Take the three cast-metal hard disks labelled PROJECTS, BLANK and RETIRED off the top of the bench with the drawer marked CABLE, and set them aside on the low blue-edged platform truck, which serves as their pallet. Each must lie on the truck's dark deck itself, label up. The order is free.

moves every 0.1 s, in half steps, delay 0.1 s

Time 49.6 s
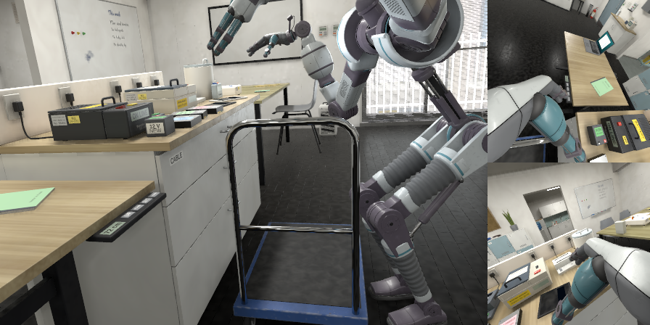C516 R516493743426558466447482583119t521486652i530630654m506630655e618570719 L483482532436564543519459589119t521514652i530370654m506370654e562455430

hold
R494502495503496500500
R483506483504490498500
R465512464510480498500
R447516446517470499500
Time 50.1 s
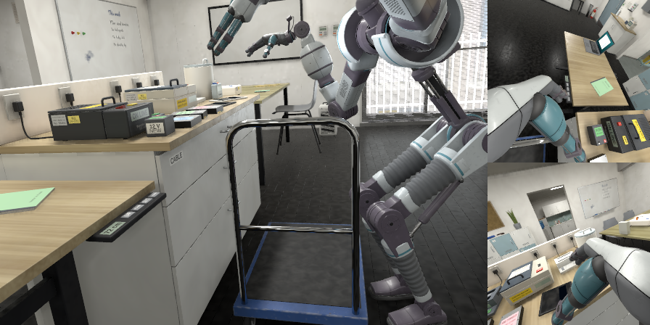C516 R514494741428559464444481580119t521486652i530630654m506630655e618570719 L483482532436564543519459589119t521514652i530370654m506370654e562455430

R433522428524460500500
R423524417528454501500
R420526412533452502500
R422524410534452503500
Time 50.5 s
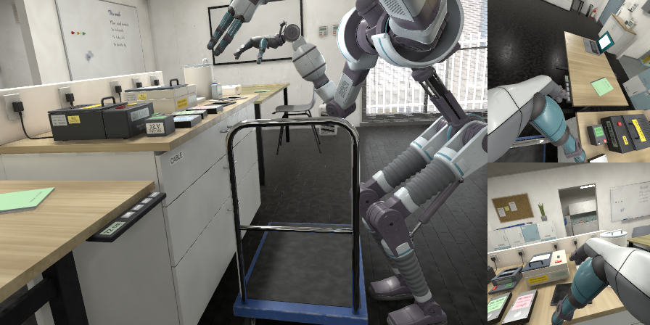C516 R501499726440567456424469557119t521486652i530630654m506630655e616568721 L483482532436564543519459589119t521514652i530370654m506370654e562455430

R424522410537452503500
R425522413537452503500e461464527
R428524416539454504500
R429524414539454507500
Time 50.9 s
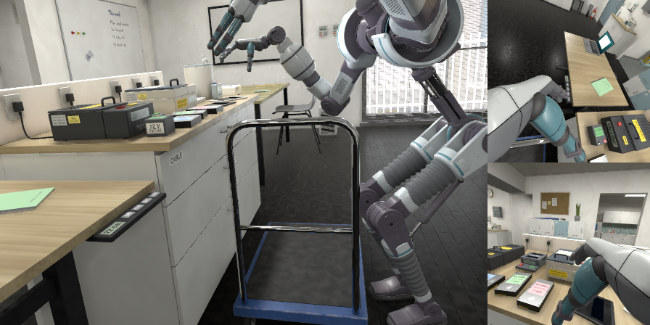C516 R485505706456580459411458514119t521486652i530630654m506630655e608559728 L483482532436564543519459589119t521514652i530370654m506370654e562455430

R432522414540456509500
R433522415539456510500
R436524418539456510500e442448521
R435524419539456510500e434450514
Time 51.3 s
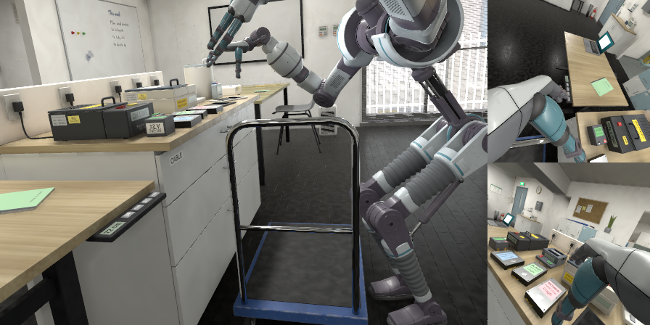C516 R473510692462587469413455479119t521486652i530630654m506630655e601550732 L483482532436564543519459589119t521514652i530370654m506370654e561455430

R435524419539456510500e425454506
R438524419539456513500e419462496
R439526420539456513500e412476482
R441528419538454512500e407488469
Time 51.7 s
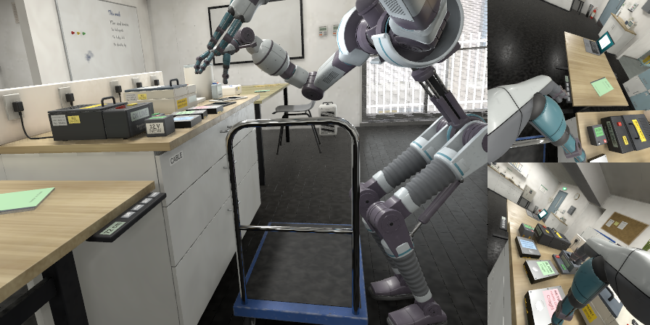C516 R461515676464592483429461442119t521486652i530630654m506630655e587540734 L483482532436564543519459589119t521514652i530370654m506370654e561455430

R441532419538454512500e404496458
R441538422536454513500
R442542423535454515500
R444548424534454513500
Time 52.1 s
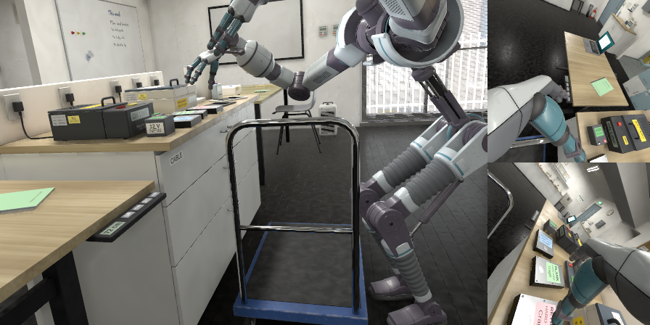C516 R448522662460592495454476414119t521486652i530630654m506630655e568538727 L483482532436564543519459589119t521514652i530370654m506370654e561455430

R447550430532454512500
R452550437530458511500
R463540452522468508500
R478528467513478506500
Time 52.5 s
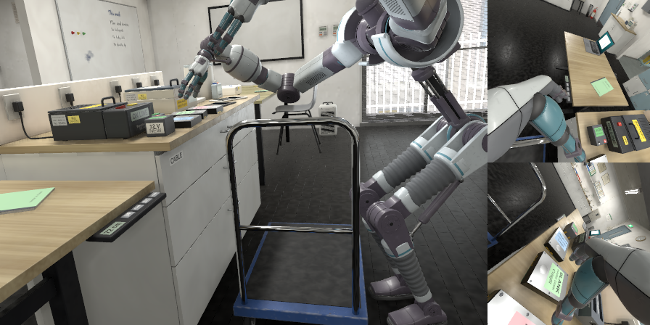C516 R438533648453588502485495401119t521486652i530630654m506630655e552539716 L483482532436564543519459589119t521514652i530370654m506370654e562455430

R489514485507488504500
R497504495
hold
R500500500
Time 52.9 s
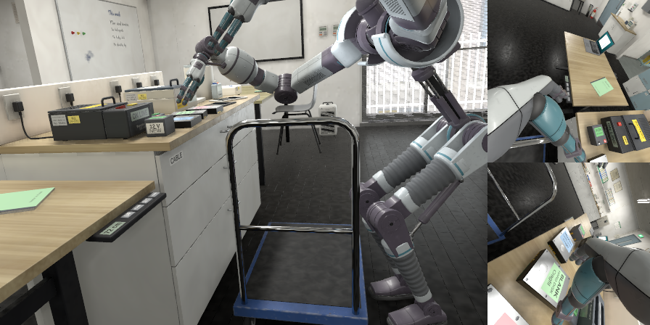C516 R435535645451587503492499400119t521486652i530630654m506630655e548539712 L483482532436564543519459589119t521514652i530370654m506370654e562455430

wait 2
R501520498
R503542497
R503560497
R500560500
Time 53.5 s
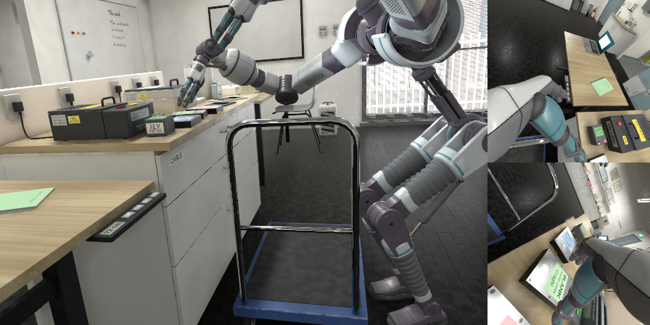C516 R436539645452588503492499400119t521486652i530630654m506630655e549541712 L483482532436564543519459589119t521514652i530370654m506370654e562455430

R500552500
R500536500
R501518498
hold
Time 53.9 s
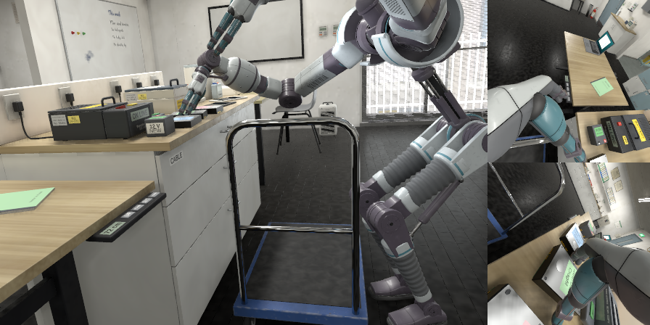C516 R436549645451587503492499400119t521486652i530630654m506630655e552545712 L483482532436564543519459589119t521514652i530370654m506370654e562455430

R500502500
hold
Rt500501500m500498500
R500498500t500505501m500495500
Rt500508501m500492500
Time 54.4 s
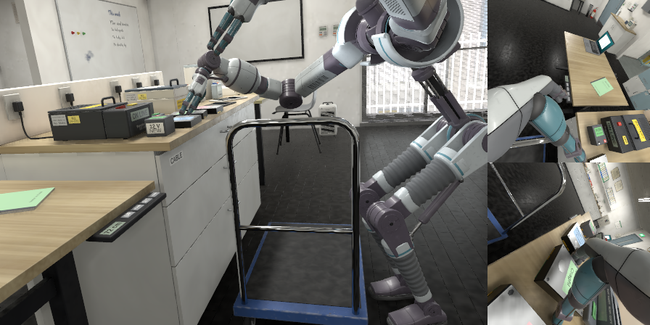C516 R436550645452587503492499400119t521487652i530630653m506629654e553545712 L483482532436564543519459589119t521514652i530370654m506370654e562455430

Rt500510501m500490500
R500498500t500510500m500489500
Rt500505500m500499500
Rm500502500
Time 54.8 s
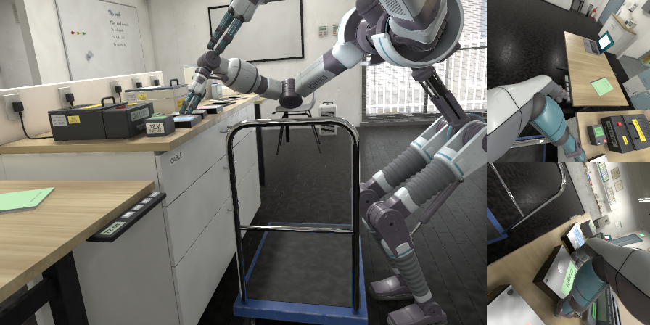C516 R436550645452587503492499400105t522499653i530630653m506619654e553545712 L483482532436564543519459589119t521514652i530370654m506370654e562455430

Rt500513501i500492502m500496500
Rt500526501i500483504m500490500
R500500500t501536499i499478505m500485500
Ri499482504
Rt502536497i500481503m500483499
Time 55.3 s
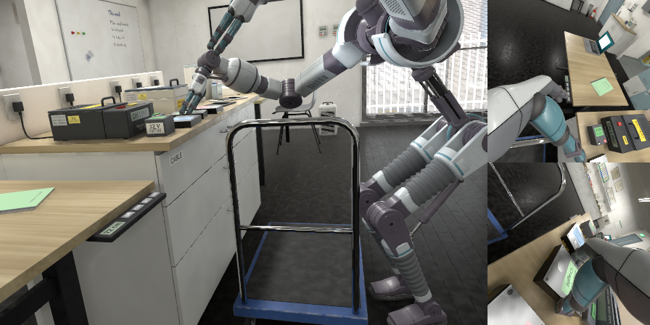C516 R436550645452587503492499400098t522503654i530623655m506620655e553545712 L483482532436564543519459589119t521514652i530370654m506370654e562455430

hold
Ri500481503m500485499
R500498500
R500484500
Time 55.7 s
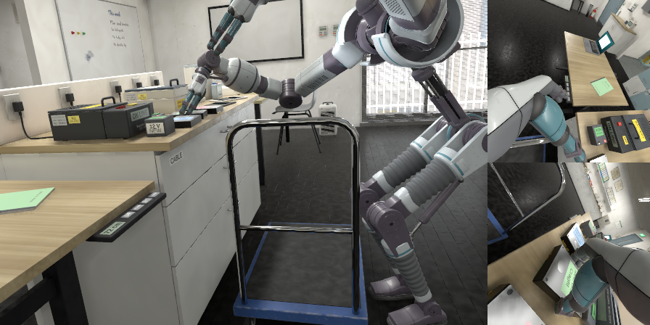C516 R436550645452587503492499400097t522502653i529621656m506619655e553545712 L483482532436564543519459589119t521514652i530370654m506370654e562455430

R503466500
R514444493
R532430485
R559442472500498500500
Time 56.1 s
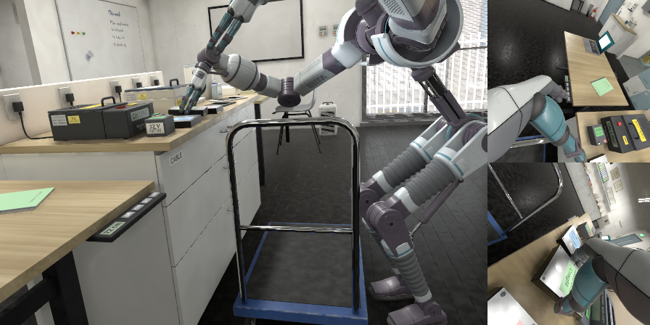C516 R437543644452587503492499400097t523503654i529621656m506619655e551543712 L482482532436564543519459589119t521514652i530370654m506370654e562455430

R584466462500494500500t499537497i500485503m500484499
R599486454500490500500
R604492450500488500500
R607496450498486499500
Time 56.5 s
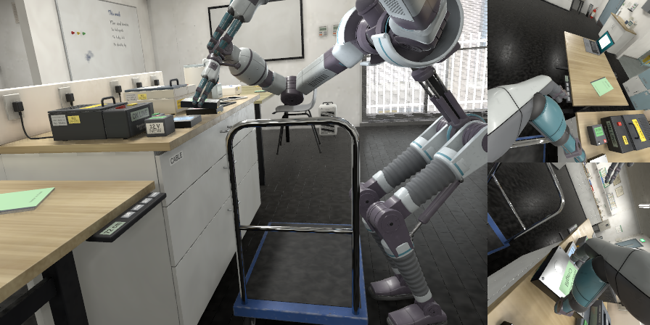C516 R454537636451587501496499400097t522503653i529622656m506619655e556542717 L483482532436564543519459589119t521514652i530370654m506370654e562455430

R608500449498482499500
R607510450498480499500
R604520450498480499500
R599536454498482499500
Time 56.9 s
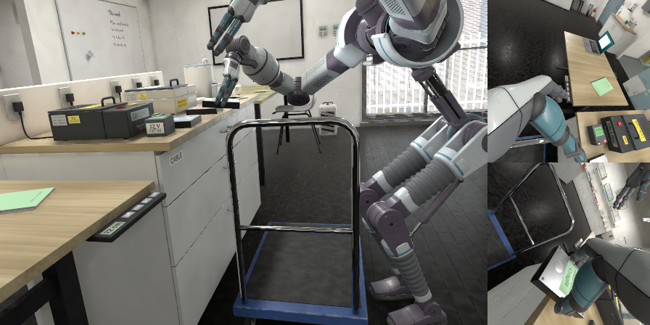C516 R476538625451587495508499400097t522503653i529622656m506619655e564544721 L483482532436564543519459589119t521514652i530370654m506370654e562455430

R593550457500482500500
R587566461500482500500
R576580465500480497500
R562592472500480497500
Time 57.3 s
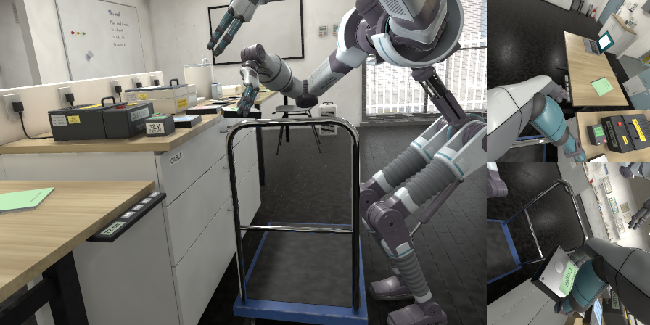C516 R494550616452587489521499402097t522503653i530622656m506619655e574548724 L483482532436564543519459589119t521514652i530370654m506370654e562455430

R552600477498482499500
R547604480498482499500
R546604481500482500500
R544604480500482500500
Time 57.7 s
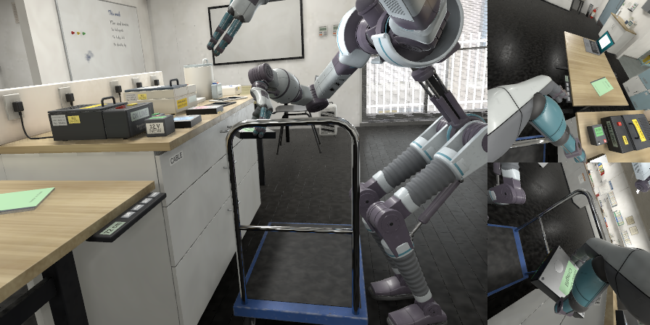C516 R504571611455587483533499406097t522503653i529622656m506619655e585555725 L483482532436564543519459589119t521514652i530370654m506370654e562455430

R544604480500482500500
R544604480500482500500
R543604482500482500500
R544604480500482500500
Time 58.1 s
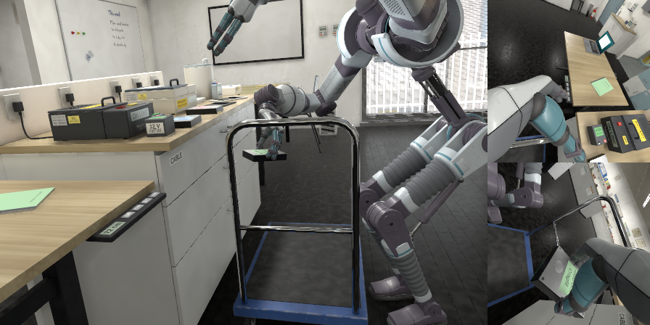C516 R513593607457587477545499411097t522503653i530622656m506619655e594560723 L483482532436564543519459589119t521514652i530370654m506370654e562455430

R544604480500482500500
R544604480501482498500
R542604479501482498500t499536498i500484503e525536474
R541604477500482500500
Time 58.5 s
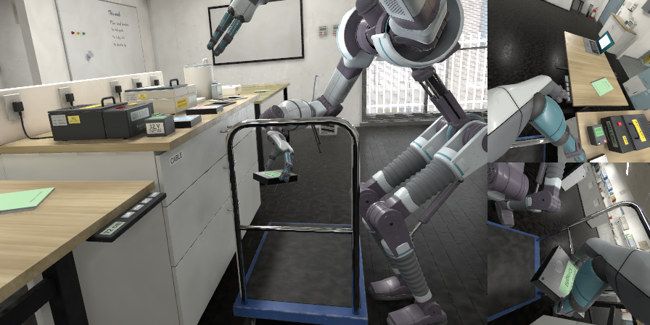C516 R522615603460587472556499417097t522503653i530622656m506619655e600566720 L483482532436564543519459589119t521514652i530370654m506370654e562455430

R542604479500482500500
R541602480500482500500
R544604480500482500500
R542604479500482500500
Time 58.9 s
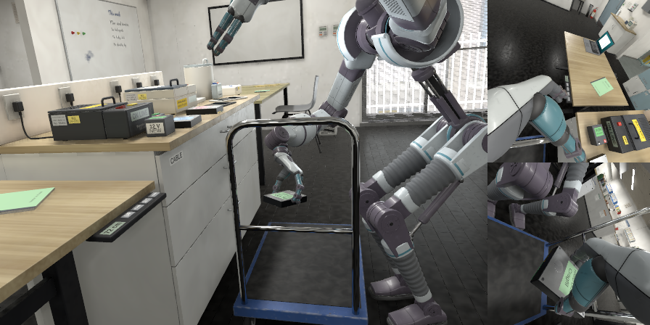C516 R531637598464587467567499425097t522503654i530622656m506619655e604573714 L483482532436564543519459589119t521514652i530370654m506370654e562455430

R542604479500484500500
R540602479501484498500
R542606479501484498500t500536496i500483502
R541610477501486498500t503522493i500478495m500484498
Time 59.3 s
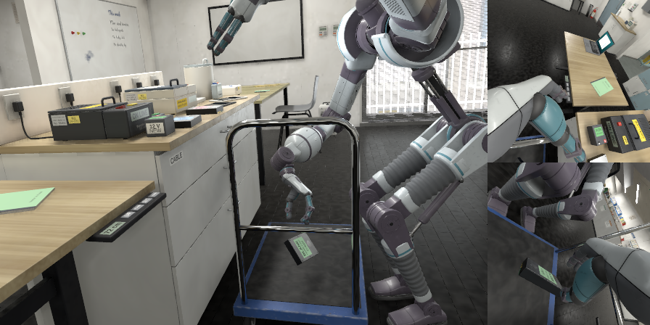C516 R539658593469587463575499434051t521534652i529608659m506604654e606579707 L483482532436564543519459589119t521514652i530370654m506370654e562455430

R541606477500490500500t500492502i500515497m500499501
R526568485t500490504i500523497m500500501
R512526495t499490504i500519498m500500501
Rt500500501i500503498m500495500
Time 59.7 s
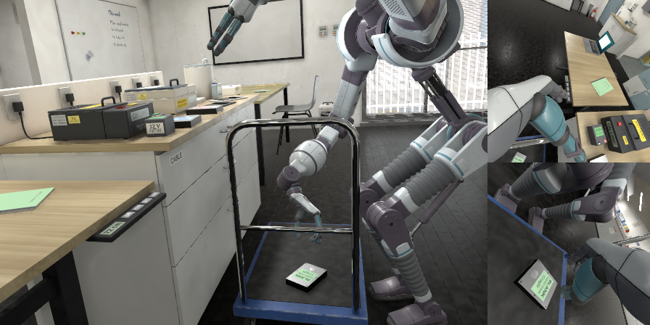C516 R546676590471587461579499439055t522534653i529618656m506599654e608585699 L483482532436564543519459589119t521514652i530370654m506370654e561455430

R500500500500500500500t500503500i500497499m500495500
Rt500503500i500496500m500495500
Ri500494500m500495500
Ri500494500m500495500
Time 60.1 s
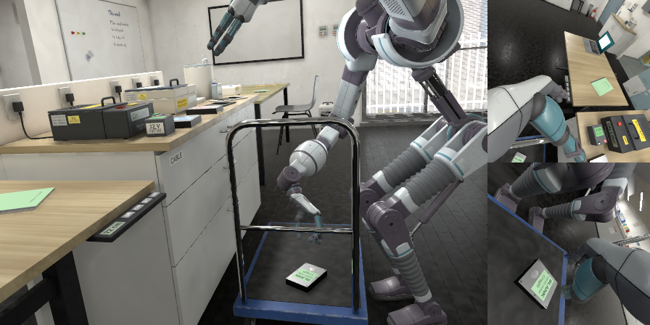C516 R546676590471587461579499439047t522536653i529615655m506592654e608585699 L483482532436564543519459589119t521514652i530370654m506370654e562455430

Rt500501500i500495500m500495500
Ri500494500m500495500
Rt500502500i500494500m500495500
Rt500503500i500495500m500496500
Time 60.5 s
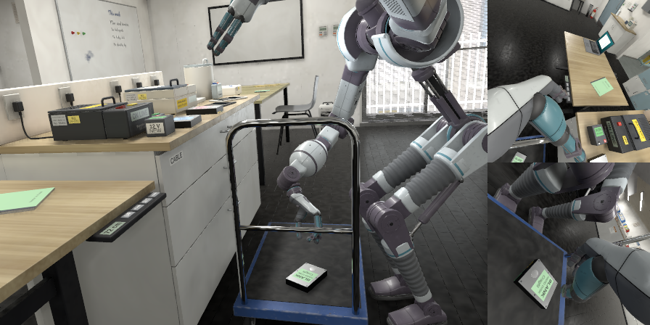C516 R546676590471587461579499439039t522537653i529607654m506586654e608585699 L483482532436564543519459589119t521514652i530370654m506370654e562455430

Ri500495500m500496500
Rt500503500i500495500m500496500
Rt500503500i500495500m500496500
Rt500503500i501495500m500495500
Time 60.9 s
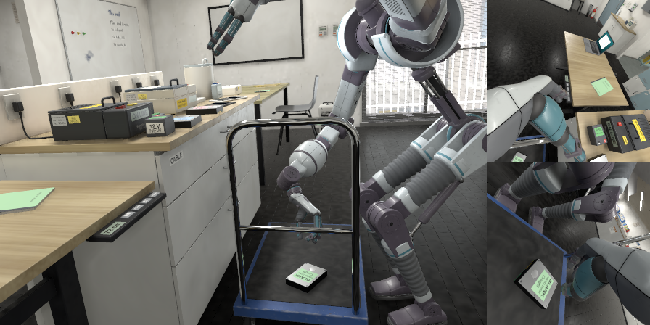C516 R546676590471587461579499439030t522540653i529601654m506581654e608585699 L483482532436564543519459589119t521514652i530370654m506370654e562455430

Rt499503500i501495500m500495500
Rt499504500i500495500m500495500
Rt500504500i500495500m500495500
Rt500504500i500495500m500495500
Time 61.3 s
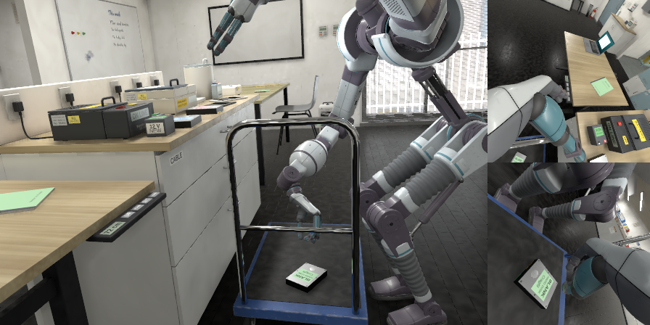C516 R546676590471587461579499439020t521544654i530594654m506574654e608585699 L483482532436564543519459589119t521514652i530370654m506370654e562455430

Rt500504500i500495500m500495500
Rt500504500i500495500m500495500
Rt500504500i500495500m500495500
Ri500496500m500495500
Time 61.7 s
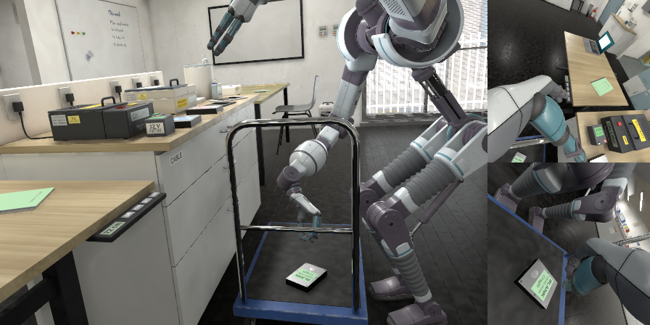C516 R546676590471587461579499439008t522549654i530588654m506568654e608585699 L483482532436564543519459589119t521514652i530370654m506370654e562455430

Ri500496500m500497500
Rt500499500i500493500m500502500
R500510497t500491500i500489500m500509500
R499524489500502500500t500488500i500495500m500512500
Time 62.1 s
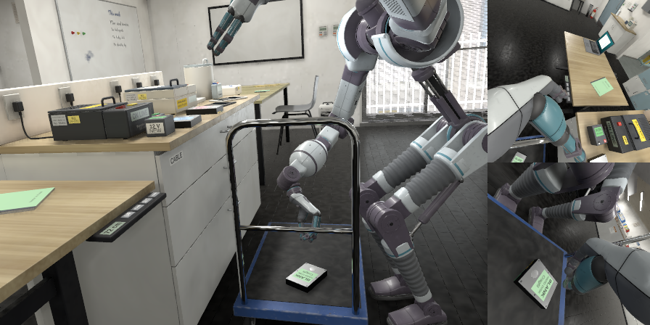C516 R546676590471587461579499439003t522550654i530581655m506566654e608585699 L483482532436564543519459589119t521514652i530370654m506370654e562455430

R499538483501504498500t500486500i500502500m500513500
R498548477501506498500t500488500i500508500m500512500
R498550475501506498500t500488500i500510500m500511500
R499552470501506498500t500489500i500511500m500511500
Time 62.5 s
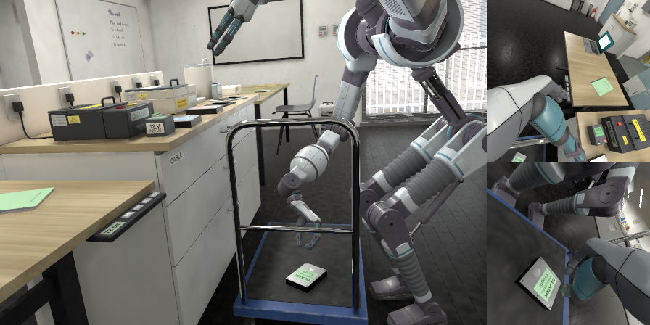C516 R545684586470587462577498436028t521534654i530582655m506583654e608588694 L483482532436564543519459589119t521514652i530370654m506370654e562455430

R499550470503506500500t500489500i500511500m500511500
R501550472503508500500t500489500i500511500m500511500
R499544480t500489500i500511500m500510500
R499540489501504498500t500489500i500511500m500510500
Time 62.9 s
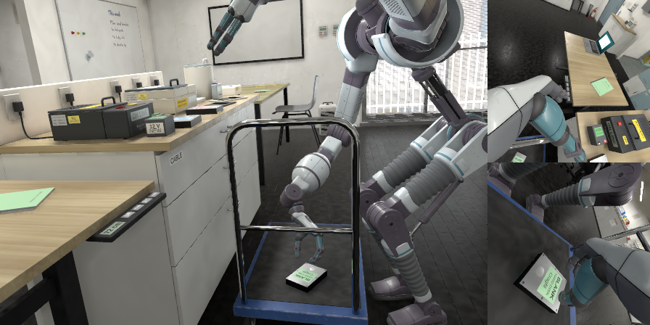C516 R545694580469588464574499433056t521520654i530597655m506597654e608593686 L483482532436564543519459589119t521514652i530370654m506370654e562455430

R498528499t500488500i500510500m500510500
Rt500488500i500510500m500511500
Rt500489500i500510500m500511500
Rt500489500i500511500m500511500
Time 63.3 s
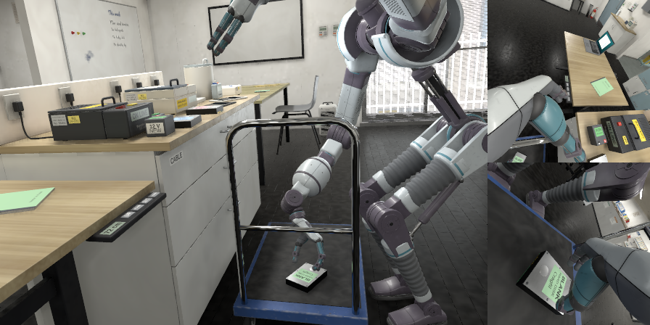C516 R545699580469588465573499432084t521506654i530610655m506610654e608595682 L483482532436564543519459589119t521514652i530370654m506370654e562455430

Rt500489500i500511500m500511500
R500500500t500490499i500506501m500511500
Rt500491498i500506500m500510500
Rt500493498i500507498m500507500
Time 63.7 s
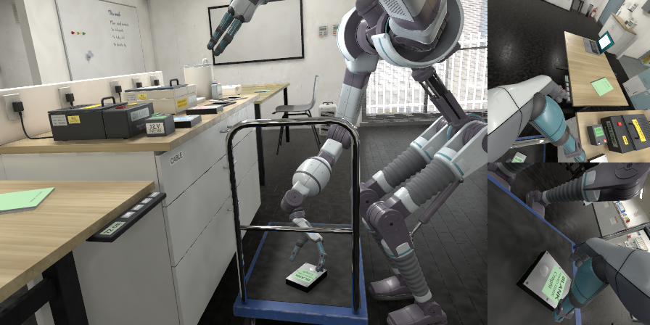C516 R545699580469589465573499432112t521492653i530623655m506625655e608595682 L483482532436564543519459589119t521514652i530370654m506370654e562455430

Rt500498500i500503499m500501500
Rt500499500i500502499m501500500
hold
hold
hold
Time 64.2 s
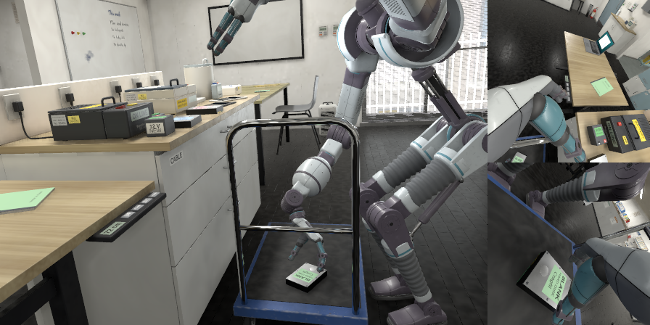C516 R545699580469589465573499432119t521487652i530624655m506629655e608595682 L483482532436564543519459589119t521514652i530370654m506370654e562455430

R500504500m499500500
R501520498
R503538497
R503550497
R503552497
